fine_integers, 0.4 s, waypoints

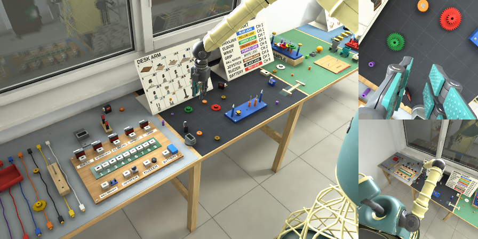R 840 -160 157, 0 0 -100, -100 -3 0, 28. Base. Camera 278 872 1017, 41 -62 -66, -83 -55 0
83982,-15970,15714,-22477,21894,-40,2795,0,0,0

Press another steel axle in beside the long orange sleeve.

84034,-15853,15716,-22491,21915,-45,2794,8700,553,1328
